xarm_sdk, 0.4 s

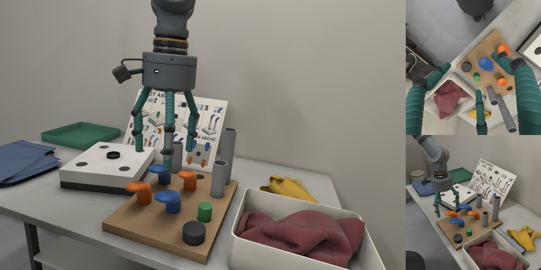R 374 -373 232, -1 1 -100, 0 100 1, 109. Base. Camera -56 -584 430, 91 28 -30, 32 -94 8
arm.set_servo_cartesian([373.8, -373.5, 232.2, 179.6, -0.4, 179.9])
arm.set_gripper_position(726)
base.move(0.0, 0.0, 0.0)

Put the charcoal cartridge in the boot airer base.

arm.set_servo_cartesian([442.3, -420.5, 161.0, 179.8, 0.1, 180.3])
arm.set_gripper_position(348)
